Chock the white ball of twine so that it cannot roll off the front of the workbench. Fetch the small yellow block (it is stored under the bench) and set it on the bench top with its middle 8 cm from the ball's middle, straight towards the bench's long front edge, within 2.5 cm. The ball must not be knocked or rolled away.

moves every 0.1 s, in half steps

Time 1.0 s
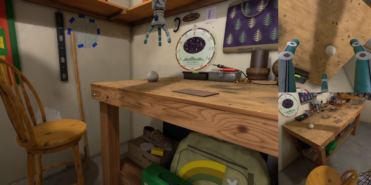C510 R528464491500600500430500571142t500418647i571541647m429541647e498394432

R496498500t500501500i499499500m501499500
Rt500502500i498499499m502499499
Rt500521506
Rt500529507i497498500m503498500
Rt500529506i495497501m505497501
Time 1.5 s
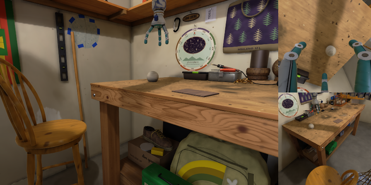C510 R528464491500600500430500571128t500440653i568539646m432539646e498394432

Rt500533501i494497501m506497501
Rt500536495i494497500m506497500
Rt500535492i495497500m505497500
Rt500533486i496497499m504497499
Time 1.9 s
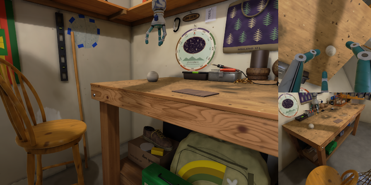C510 R528464491500600500430500571093t500478650i561535647m439535647e498394432

Rt500531482i497498500m503498500
Rt500528478
Rt500524475
Rt500519478
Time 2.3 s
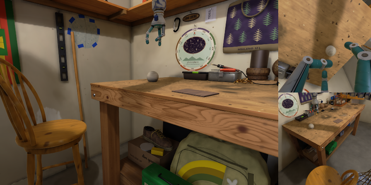C510 R528464491500600500430500571083t500514625i558533647m442533647e498394432

Rt500515482
hold
Rt500504491
Rt500500494
